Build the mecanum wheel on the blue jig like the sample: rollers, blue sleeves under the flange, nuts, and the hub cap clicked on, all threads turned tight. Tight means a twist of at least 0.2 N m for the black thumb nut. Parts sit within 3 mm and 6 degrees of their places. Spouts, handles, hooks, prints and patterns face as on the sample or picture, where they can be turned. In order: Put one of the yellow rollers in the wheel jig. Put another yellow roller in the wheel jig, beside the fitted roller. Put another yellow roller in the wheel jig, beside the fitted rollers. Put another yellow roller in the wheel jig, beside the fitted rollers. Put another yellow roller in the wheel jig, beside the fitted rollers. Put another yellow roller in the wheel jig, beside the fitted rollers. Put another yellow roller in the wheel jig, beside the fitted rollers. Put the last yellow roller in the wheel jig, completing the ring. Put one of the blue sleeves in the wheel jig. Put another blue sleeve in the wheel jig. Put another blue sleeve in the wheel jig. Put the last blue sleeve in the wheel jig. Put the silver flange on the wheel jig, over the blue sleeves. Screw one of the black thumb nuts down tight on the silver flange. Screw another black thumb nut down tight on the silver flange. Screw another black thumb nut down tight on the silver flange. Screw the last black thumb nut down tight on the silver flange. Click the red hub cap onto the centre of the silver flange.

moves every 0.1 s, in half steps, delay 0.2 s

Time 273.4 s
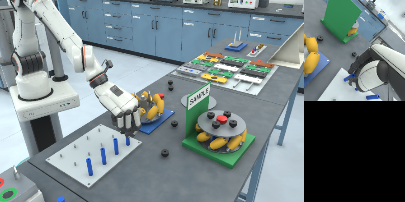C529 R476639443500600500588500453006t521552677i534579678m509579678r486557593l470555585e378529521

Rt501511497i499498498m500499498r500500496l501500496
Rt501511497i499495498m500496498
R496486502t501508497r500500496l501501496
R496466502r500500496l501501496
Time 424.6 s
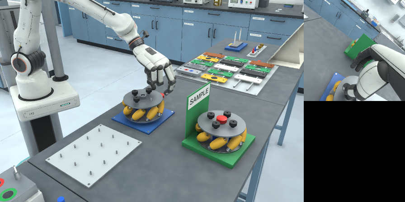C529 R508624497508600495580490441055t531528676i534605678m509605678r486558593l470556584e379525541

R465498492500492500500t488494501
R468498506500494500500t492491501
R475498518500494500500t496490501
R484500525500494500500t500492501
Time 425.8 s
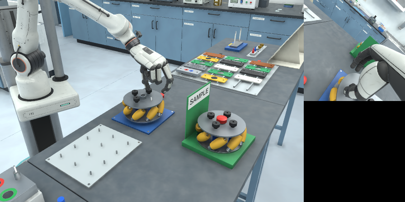C529 R505625503508600495587491452062t523521677i534605678m509605678r486558593l469555584e375524542

R502496470500494498500t497508499
R492498466500494498500t494506499
R480498469500494500500t490502500
R473494480500492500500t489497501
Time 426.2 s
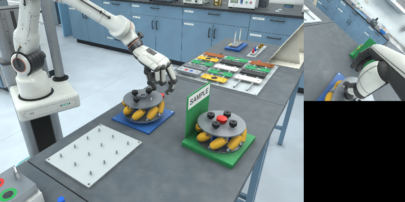C529 R508625498509600496589490456050t531533676i534605678m509605678r486558593l469555584e378525540

R468496494500492500500t491493501
R468494506500494500500t494489501
R475496518500494500500t498488501
R484502527500494500500t501491501
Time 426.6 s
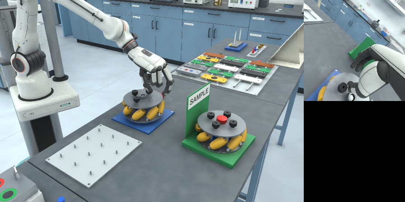C529 R503624495510599496591490460047t518536676i534605678m509605678r486558593l469555584e375524539

R496506532500494500500t503492501
R506506530502496500500t506494501
R507504520t508499501
R503500508500500500500t509504501
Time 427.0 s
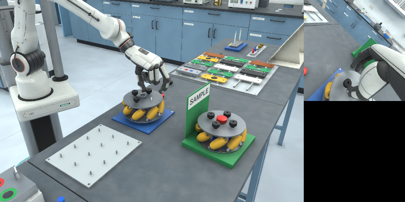C529 R501624500510599496593490465060t514523676i534605678m509605678r486558593l469555584e372523541

Rt507506500
Rt506508500
R500496498t504508500
Rt502509499
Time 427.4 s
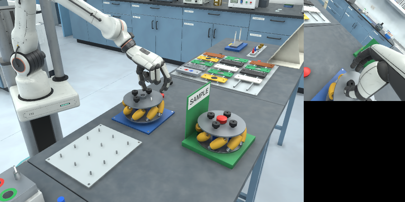C529 R501625502509600496593490465061t522522677i534605678m509605678r486558593l469555584e372523541

Rt501509499
Rt500509499
Rt499509499
Rt498510499
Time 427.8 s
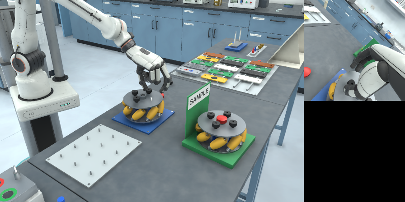C529 R501625503509600497593490465059t524525677i534605678m509605678r486558593l469555584e372523541

R506496502t498511498
R517494509500498498500
R524494506500496498500t498512498
R528494498500496498500
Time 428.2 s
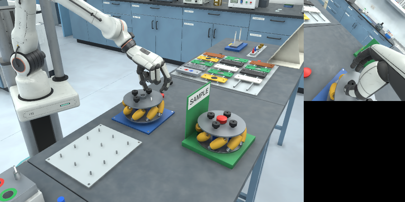C529 R502625503509600497593490465058t523526677i534605678m509605678r486558593l469555584e373523542

R525496486500496500500t496510499
R518496477500496498500
R506498470500494498500t495502500
R496498466t494498500
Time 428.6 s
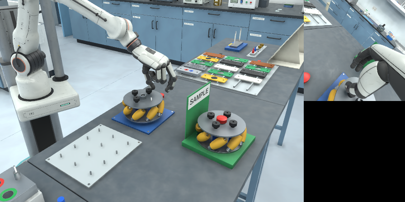C529 R508625503509600497594490468048t524535676i534605678m509605678r486558593l469555584e377525540

R486498471500496500500t495495500
R478498477500496500500t497492501
R471494488500496498500t498490501
R466490496500496500500t500490501
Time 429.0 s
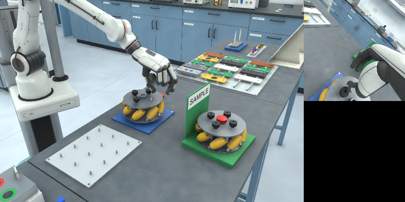C529 R507625497510600498595490471045t519538675i534605678m509605678r486558593l469555584e378525538

R467492510500496500500t502491501
R474498526500496500500t503493501
R488504533500496500500t503497501
R506506534500496500500t503500500
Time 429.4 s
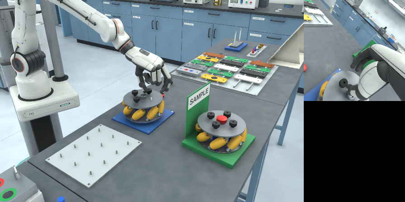C529 R501623497510599498596489474056t518527676i534605678m509605678r486558593l469555584e373524539

R518504529500496500500
R524500522500496500500t503505500
R527498510500496500500t503507500
R528496498500496500500t502509500
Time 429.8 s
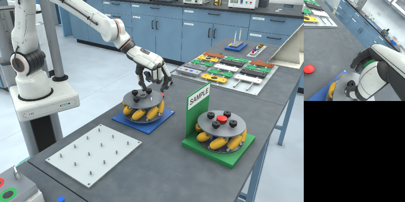C529 R502625504510599498597490477061t520522677i534605678m509605678r486558593l469555584e372523541

R523496488500496498500t500509499
R516498477500496498500t498509499
R508498469500496498500t496506499
R498498464500496498500t492504499
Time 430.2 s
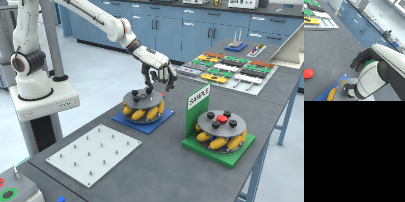C529 R508625504510600498597490480055t527528677i534605678m509605678r486558593l469555584e377525539

R488496465500494498500t489500500
R478494473498494500500t490494500
R469494484498494500500t493491501
R462488495t496489501
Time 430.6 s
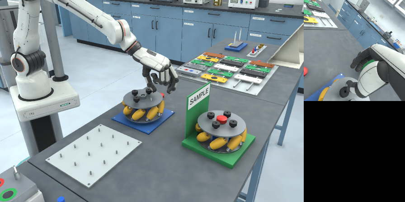C529 R507624498510599499598490482044t522539675i534605678m509605678r486558593l469555584e379526537

R460490509500496500500t499490501
R468498526500496500500t503496501
R484506535500496502500t504500500
R510508535500496502500t504502500
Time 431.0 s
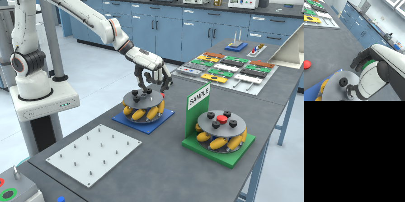C529 R500623498511599498598489486056t517527676i534605678m509605678r486558593l469555584e373524538

R526506528502496500500
R528502522502496500500
R527500510500496500500t502507500
R528498498500496498500t501508500
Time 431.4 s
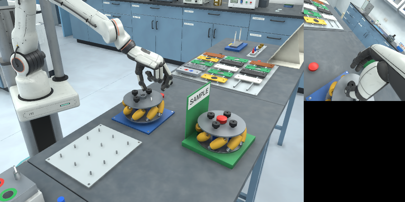C529 R502625505510600499599490489061t521522677i534605678m509605678r486558593l469555584e373524540

R523498486500496498500t499510499
R516496475500494498500t497509499
R508496469t495506499
R500496464500496498500t490504499
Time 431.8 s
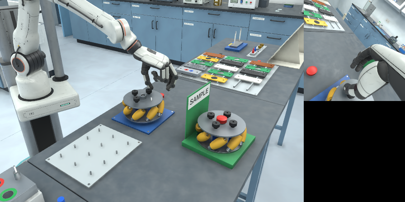C529 R508625506509600500599491491055t527528677i534605678m509605678r486558593l469555584e378525538

R488496467500494498500t489498500
R478498473500494498500t492494501
R469494484500494500500t495491501
R462488495t498490501
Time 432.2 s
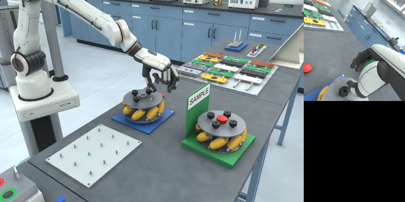C529 R508625499511599500599489494044t520539675i534605678m509605678r486558593l469555584e380526536

R462490509500496500500t501492501
R470498526498496500500t503497501
R482504527t504500500
R491502515500498502500
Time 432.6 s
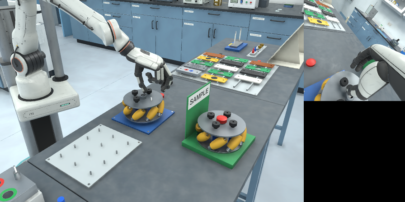C529 R500623499511599500599489498056t517527677i534605678m509605678r486558593l469555584e375524537

Rt502501500
hold
hold
R509502513
